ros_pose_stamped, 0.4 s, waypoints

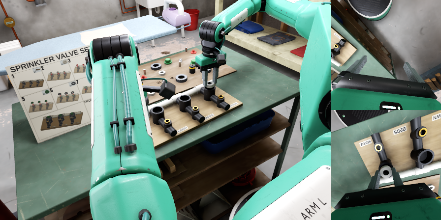R 447 -234 99, 1 0 -100, 71 71 1, 34. L 500 286 240, 0 0 -100, 0 100 0, 110. Base. Camera 255 620 629, 34 -72 -61, -93 -37 -8
right_pose: {position: {x: 0.4466, y: -0.2344, z: 0.0994}, orientation: {x: 0.382, y: 0.924, z: 0.002, w: 0.003}}
right_gripper: {position: 0.0342}
left_pose: {position: {x: 0.5003, y: 0.2859, z: 0.2400}, orientation: {x: 0.000, y: -1.000, z: 0.000, w: 0.001}}
left_gripper: {position: 0.1100}
base: {forward: 0.0000, left: 0.0000, turn_left: 0.000}

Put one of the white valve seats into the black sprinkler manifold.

right_pose: {position: {x: 0.4462, y: -0.2345, z: 0.0898}, orientation: {x: 0.382, y: 0.924, z: 0.003, w: 0.003}}
right_gripper: {position: 0.0266}
left_pose: {position: {x: 0.5003, y: 0.2858, z: 0.2400}, orientation: {x: 0.000, y: -1.000, z: 0.000, w: 0.001}}
